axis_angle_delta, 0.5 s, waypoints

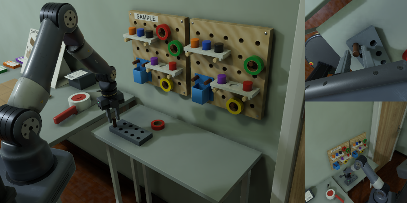R 494 -136 67, 0 -1 -100, 69 -72 1, 28. Camera -618 -588 793, 85 20 -48, 19 -98 -8

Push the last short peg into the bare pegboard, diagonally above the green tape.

position: 0.0 0.0 -1.3
